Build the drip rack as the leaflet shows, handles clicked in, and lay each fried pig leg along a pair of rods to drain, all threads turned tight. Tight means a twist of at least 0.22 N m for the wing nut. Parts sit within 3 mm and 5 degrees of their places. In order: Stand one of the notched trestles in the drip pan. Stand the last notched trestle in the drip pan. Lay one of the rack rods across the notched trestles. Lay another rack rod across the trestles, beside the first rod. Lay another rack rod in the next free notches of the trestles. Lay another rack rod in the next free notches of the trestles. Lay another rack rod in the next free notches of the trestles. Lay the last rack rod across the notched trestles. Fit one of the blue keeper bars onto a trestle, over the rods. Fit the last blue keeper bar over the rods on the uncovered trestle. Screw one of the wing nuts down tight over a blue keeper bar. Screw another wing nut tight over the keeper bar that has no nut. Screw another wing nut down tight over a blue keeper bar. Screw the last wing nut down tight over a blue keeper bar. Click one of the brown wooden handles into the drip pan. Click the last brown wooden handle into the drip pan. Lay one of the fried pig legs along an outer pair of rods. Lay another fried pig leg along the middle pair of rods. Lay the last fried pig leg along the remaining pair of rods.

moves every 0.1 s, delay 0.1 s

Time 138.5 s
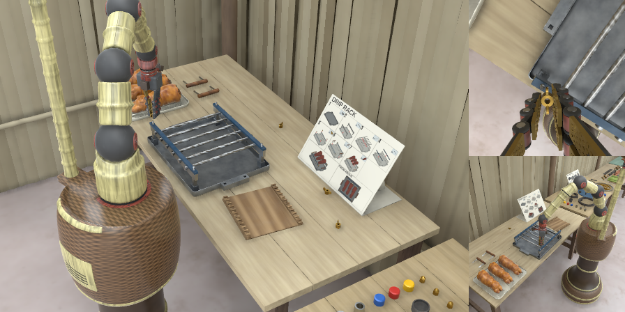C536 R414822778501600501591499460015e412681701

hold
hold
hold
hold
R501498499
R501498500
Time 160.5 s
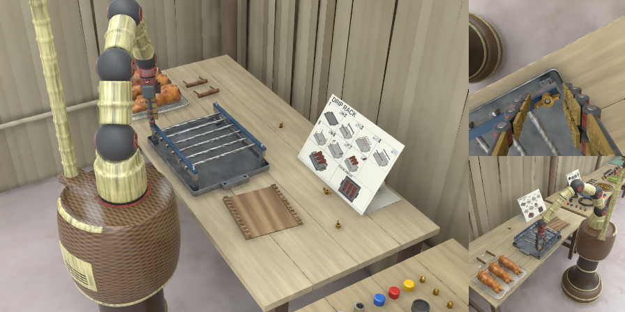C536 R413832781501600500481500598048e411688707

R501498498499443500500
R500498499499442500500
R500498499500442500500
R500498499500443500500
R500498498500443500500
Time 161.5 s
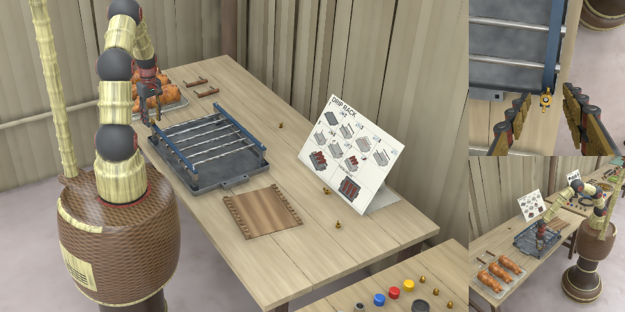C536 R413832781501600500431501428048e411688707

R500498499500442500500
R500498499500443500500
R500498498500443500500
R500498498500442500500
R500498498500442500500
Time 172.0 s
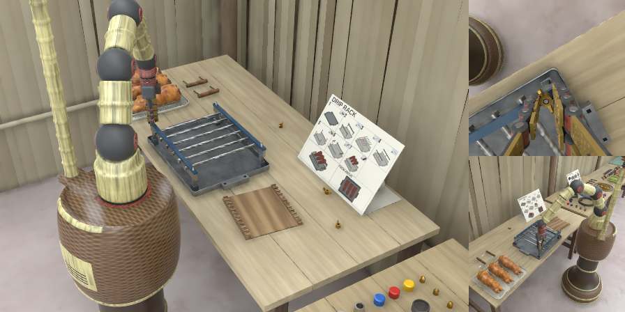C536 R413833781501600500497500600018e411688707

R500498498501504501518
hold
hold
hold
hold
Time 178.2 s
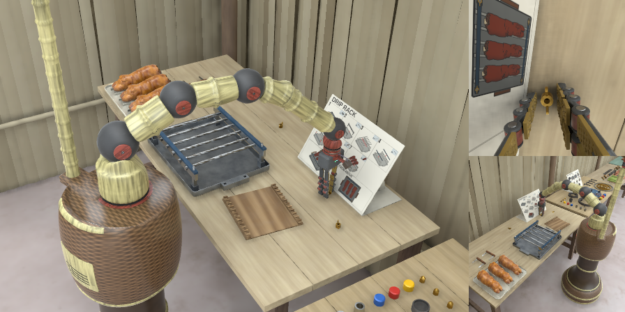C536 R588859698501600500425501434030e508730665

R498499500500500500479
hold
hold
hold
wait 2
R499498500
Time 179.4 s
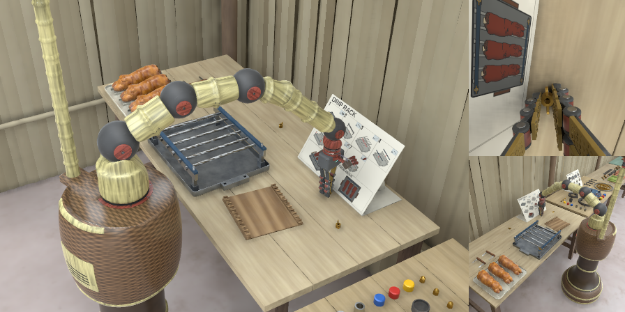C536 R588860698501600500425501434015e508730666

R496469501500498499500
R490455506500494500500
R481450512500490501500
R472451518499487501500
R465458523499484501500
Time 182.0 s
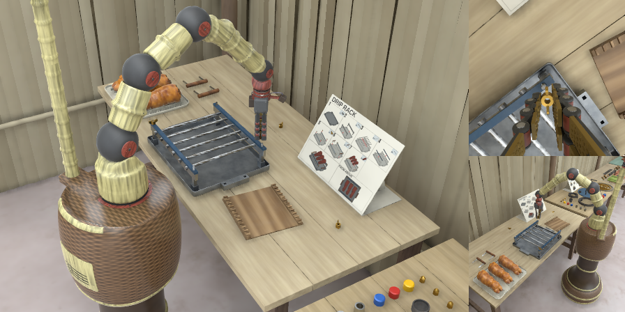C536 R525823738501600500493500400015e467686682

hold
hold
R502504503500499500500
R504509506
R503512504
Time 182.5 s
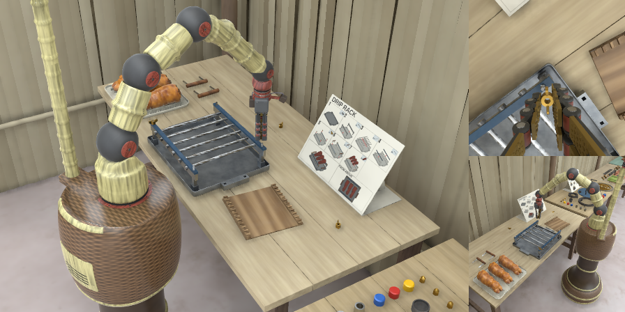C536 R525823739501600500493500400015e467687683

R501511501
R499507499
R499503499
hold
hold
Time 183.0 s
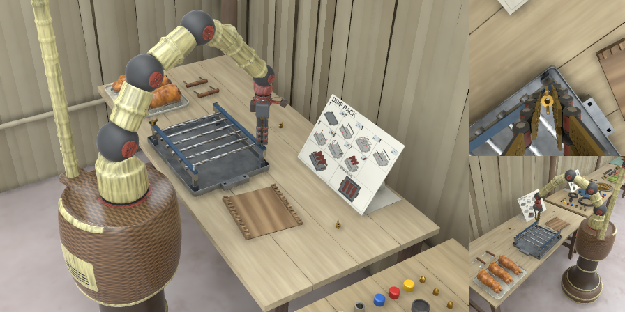C536 R526829740501600500493500400015e469690685

hold
hold
R500500499
R500503498
R500506498
R500506499500504500500
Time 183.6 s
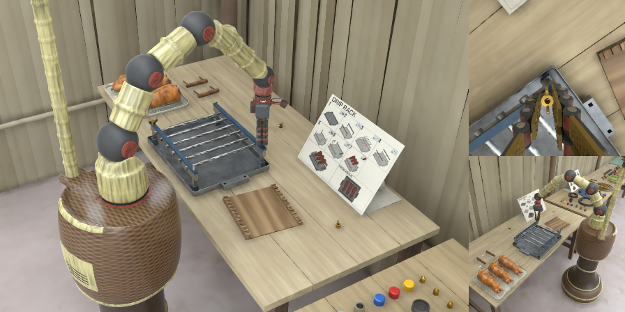C536 R526830740501600500493500400015e470691685

R499503499500524500500
R499500499500545500500
R499500499500555500500
R499500499500558500500
R499500500501558500500
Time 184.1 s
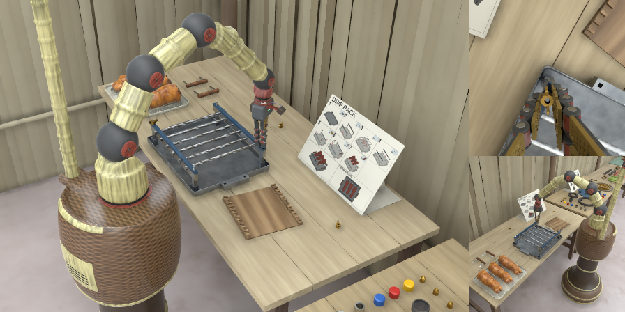C536 R526832740501600500441500419015e470692686

R499500500501558500500
R499500500501558500500
R499500500501558500500
R499500500501557500500
R499500500501557500500
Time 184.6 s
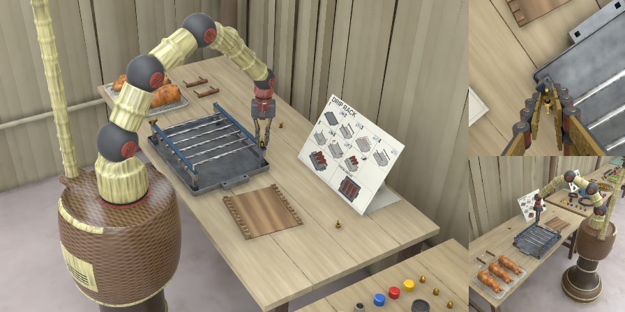C536 R526832740500600500401501515015e470693686

R499500500501558499500
R499500500501558499500
R499500500501558500500
R499500501501558500500
R499500501501558499500
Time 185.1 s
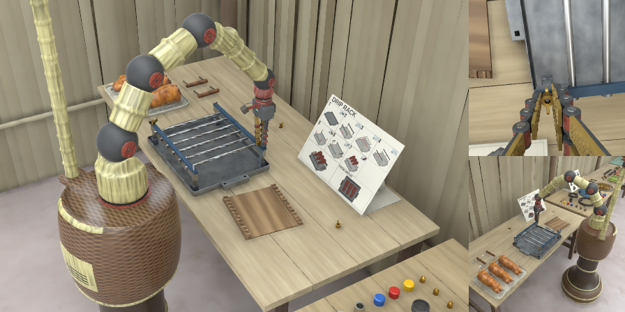C536 R527832740501600500466500594015e470693686

R499500500501558499500
R499500500501558500500
R499500500501558500500
R499500500501557499500
R499500500501557499500
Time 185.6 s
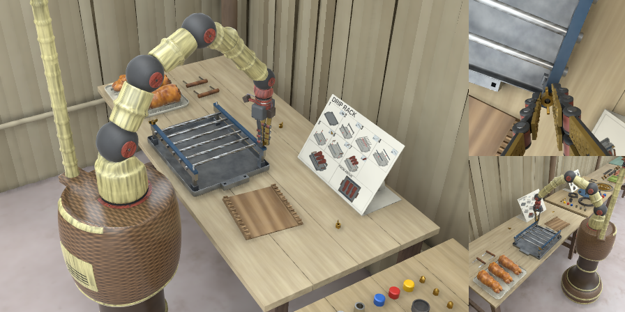C536 R526832740501600499568500574015e470693686

R499500500501558499500
R499500499501558499500
R499499499501558499500
R499499499501554499500
R500499499501534500500
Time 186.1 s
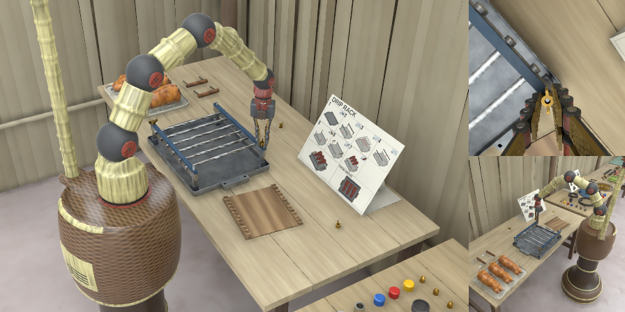C536 R526832740501600499597499475015e470693686

hold
Re504500504
hold
hold
R499499499500500500533
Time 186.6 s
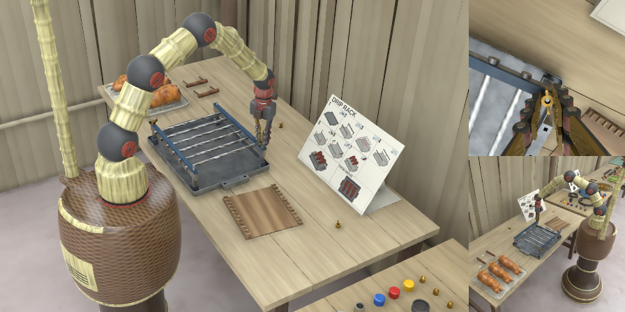C536 R526832740501600500585499448015e471692686

hold
R500499499500499500500
R500499499500498500500
R499499499500497500500
R499499499501496499500
R500497499501492499500
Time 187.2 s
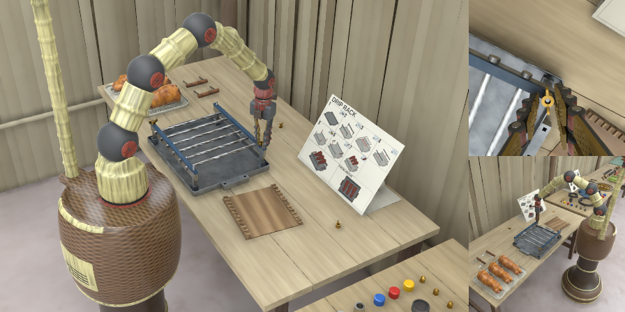C536 R526833740501600499587499450027e471693686

R500495498500484500500
R500495499499468500500
R500497499499454500500
R499499499500447501500
R499499499500445501500
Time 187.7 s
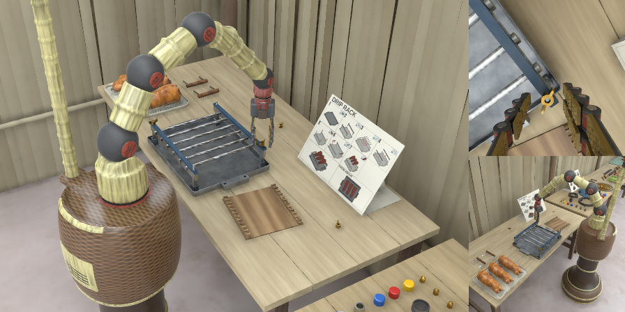C536 R526832740501600499600499505048e470692686

R500498499500445500500
R500498499500445500500
R500498499500445500500
R500499499500446500500
R500498499499446500500
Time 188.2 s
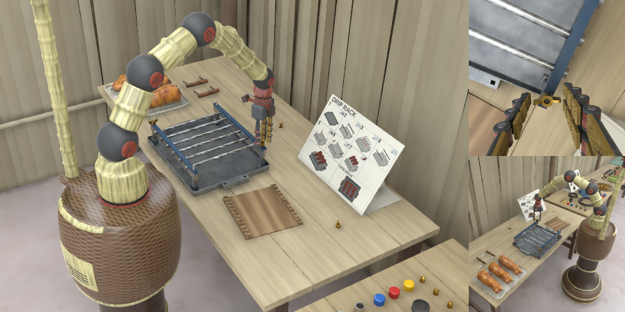C536 R526832740501600500546499589048e470692685

R499498499499445500500
R499498499500445501500
R500499498500445501500
R500499499500445500500
R500498499500446500500
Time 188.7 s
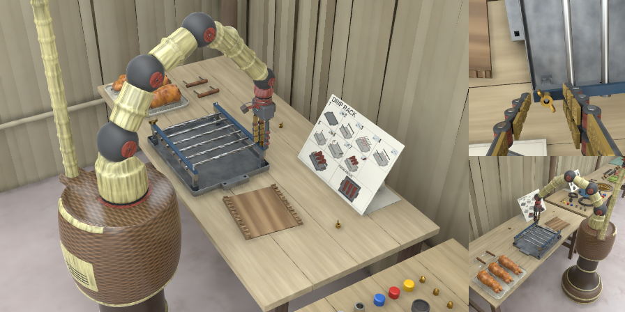C536 R526832740501600500446500584048e470692685

R499498499500446500500
R500498499500445500500
R499499499500445500500
R500498499500445500500
R500498499500445500500
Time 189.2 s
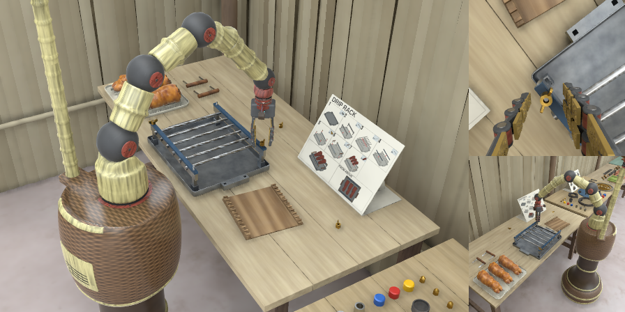C536 R526832740500600500400500497048e470692685

R500498499500446500500
R499499499500446500500
R499499499500445500500
R499498499500445500500
R500498499500445500500
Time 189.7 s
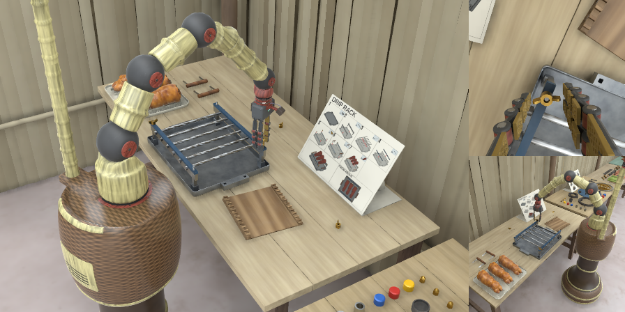C536 R526832740500600500452500412048e470692685

R500498499500445500500
R499499499500449500500
R499498499500469500500
R500498499500489500500
R500498499
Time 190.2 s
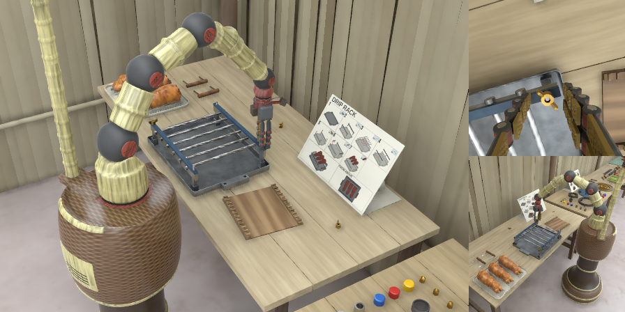C536 R526832740501600500530500405048e470692686

hold
R499498499500501500460
R500498499500500500500
R500498499501498499500
R500499498
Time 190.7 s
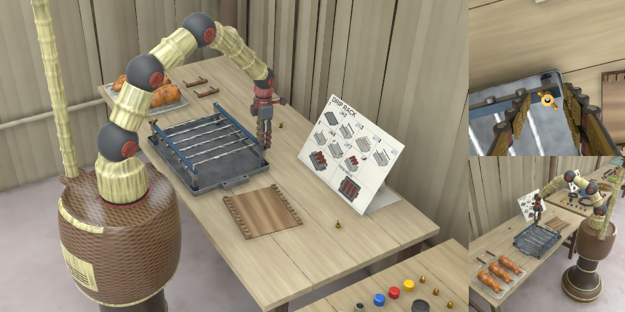C536 R526832740501600500531500405048e470692686

R500499498500499500500
hold
R500498499500501500500
R500498499500505500500
R500498500500513500500
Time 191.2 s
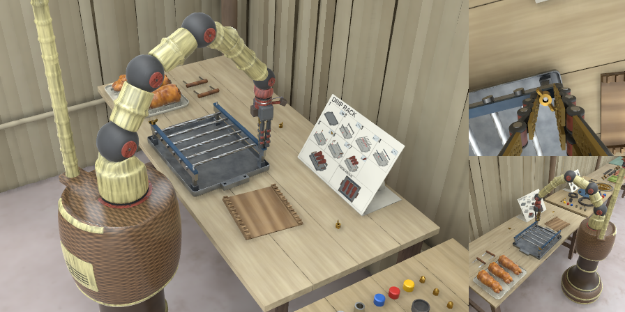C536 R527832740501600500531500405019e470692685

R499498499500531500500
R499498499501548500500
R499498499501555500500
R498498499500556500500
R499498499500557500500
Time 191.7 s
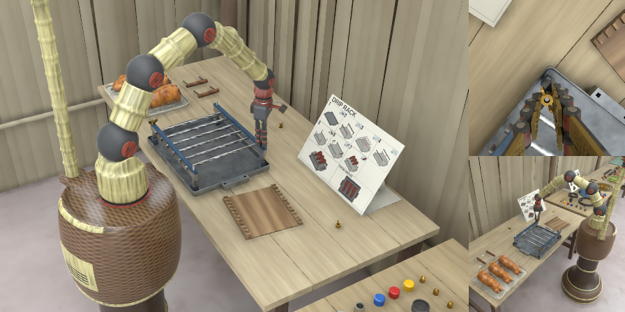C536 R527832740501600500458501409015e470692685

R499498499501557500500
R499498499501557501500
R499498499501557501500
R499498499501556500500
R499498499501556500500
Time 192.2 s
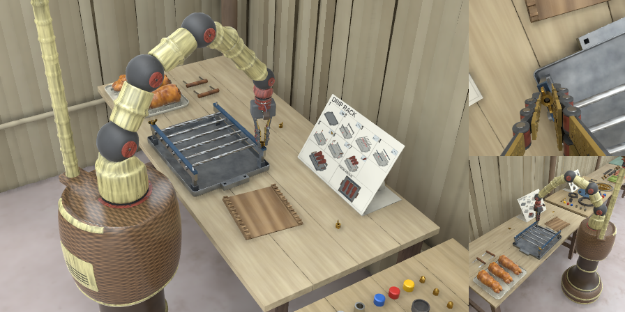C536 R526832740501600500400501494015e470692685

R499498500501557500500
R500498500501557500500
R499498500501557500500
R499498499501557500500
R499498500501556500500
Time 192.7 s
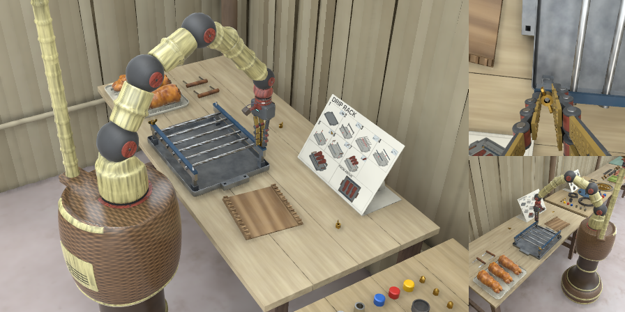C536 R526832740501600499447501585015e470693686

R499498500501556500500
R499498500501557499500
R500498500501557499500
R500498500501557499500
R500498500501557499500
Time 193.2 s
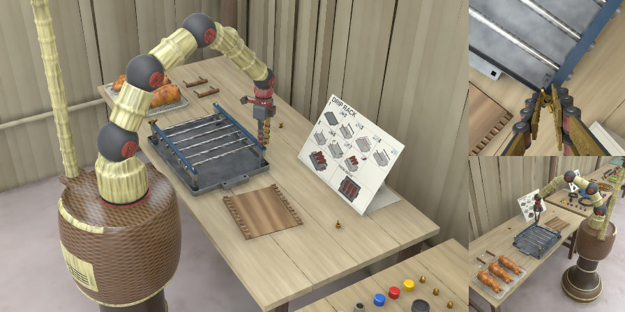C536 R526832740500600499549501587015e470693686

R500498500501557499500
R500498500501556499500
R500498500501556499500
R500498500501557499500
R500498500501557499500
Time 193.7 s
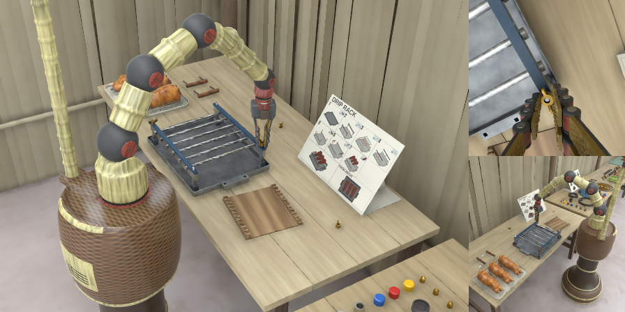C536 R526832740500600500600500498015e470693685

R500498500500553499500
R500498499500533499500
hold
R500498499500502499500
hold
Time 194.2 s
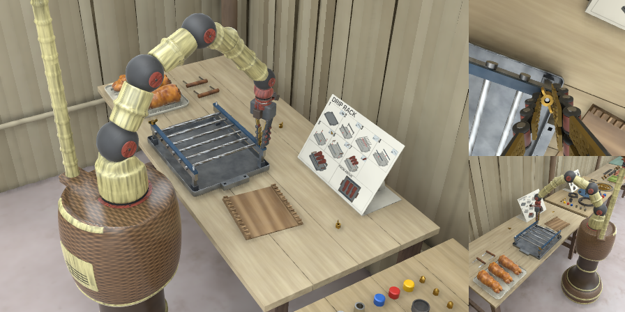C536 R526832740500600500581500441015e470693685

hold
R500498499500499499533
hold
R500498499500499499500
R500498499500498499500
R499498499500498500500
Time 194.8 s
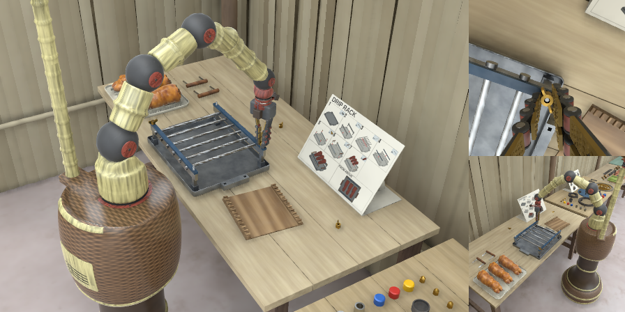C536 R526832740501600500581499441018e470693685

R499498499500497500500
R500498498500492500500
R499498498500484500500
R499498499500467500500
R500498499500451500500
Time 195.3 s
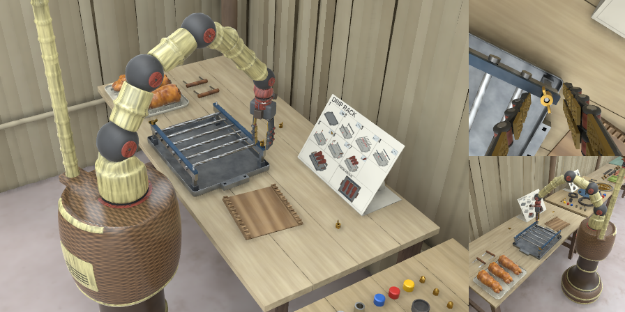C536 R526832740501600500589499454048e470693685

R500499499500444500500
R500499499500442500500
R499498499500442500500
R499498499500442500500
R499498499499443500500
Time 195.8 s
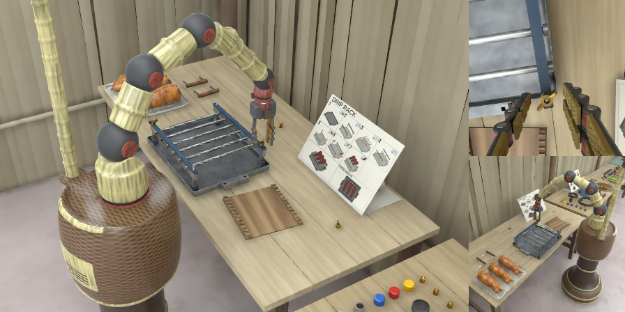C536 R526832740501600500586499551048e470693685

R500498499499443500500
R500498499500442500500
R500499498500442500500
R500498498500443500500
R500498499500443500500
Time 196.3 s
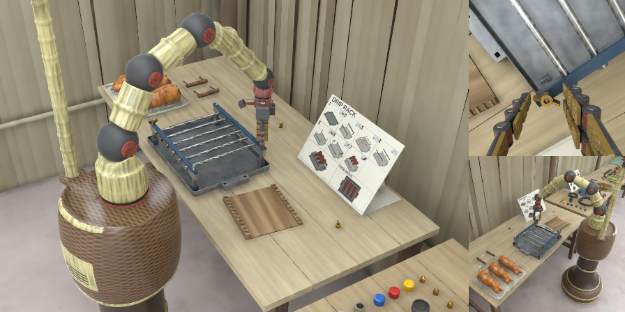C536 R526832740501600500494500600048e470693685

R500498499499442500500
R499499499499442500500
R499498499500443500500
R500498499500443500500
R500498499500442500500
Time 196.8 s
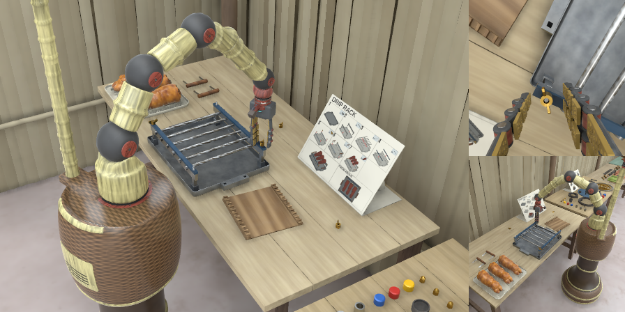C536 R526832740501600500409501540048e470693685

R500499499499442500500
R500499499499443500500
R499498499500443500500
R499498499500442500500
R500498499500442500500
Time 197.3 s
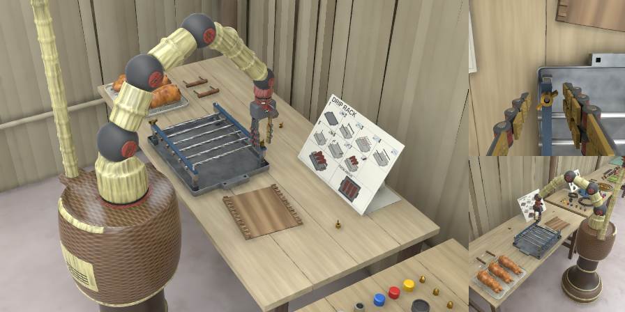C536 R526832740501600500422501437048e470693685

R500498499500443500500
R500498499500443500500
R499498499500442500500
R499499499500446500500
R499499499500467500500
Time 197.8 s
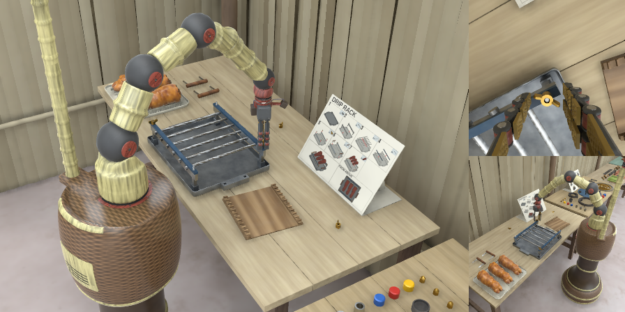C536 R526832740501600500520500402048e470693685

R500498499500489500500
R500498499500498500500
hold
hold
R500498499500499500460
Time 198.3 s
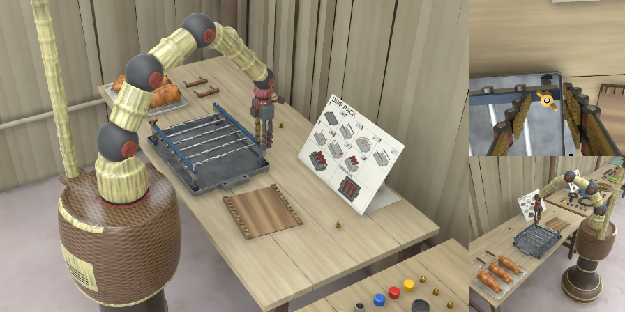C536 R526832740501600500548500413048e470693685

R500498499500498500500
hold
R499499499500499500500
hold
R499499499500501500500
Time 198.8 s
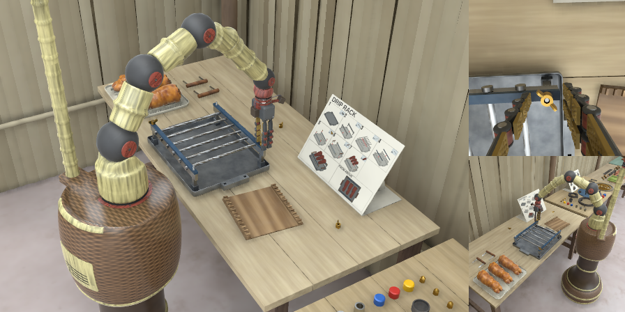C536 R526832740501600500550500414046e470693685

R500498499500506500500
R500498499500513500500
R500498500501532500500
R500498500501550499500
R500498499500557499500
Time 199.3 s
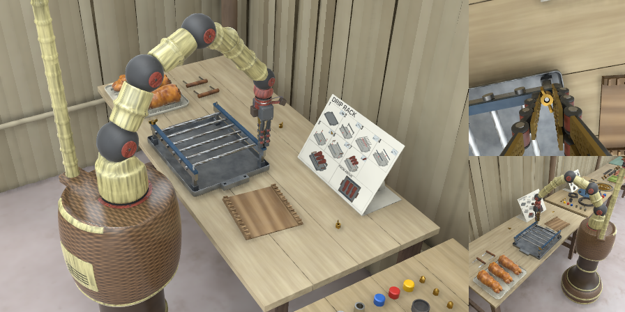C536 R526832740500600500527500404017e470693685

R499498499500558500500
R499498498500559500500
R499498498501559500500
R499498498501558500500
R500498498501558501500
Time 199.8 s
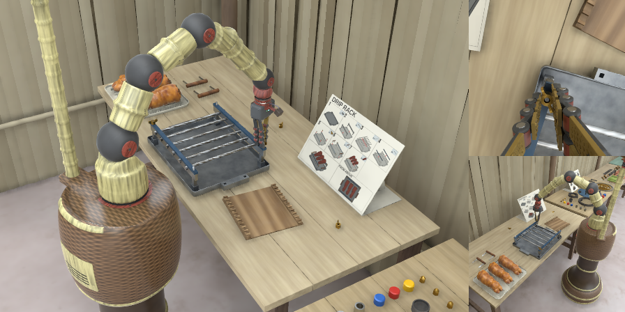C536 R526832740502600500427501432015e470693685

R500498499500559501500
R500498499500559500500
R499498499501559500500
R499498499501559500500
R500498499501559500500
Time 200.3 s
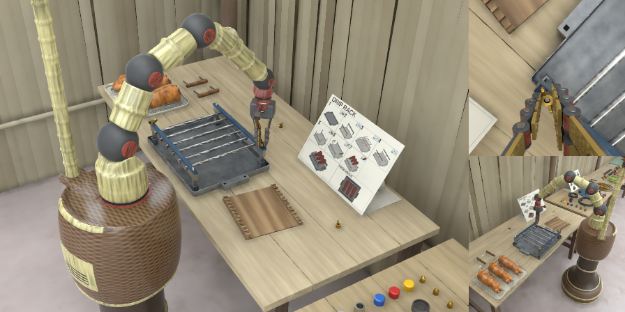C536 R526832740501600500406501535015e470693685

R500498499501558500500
R499498499501558500500
R499498499501559500500
R499498499501559499500
R499498500501559499500
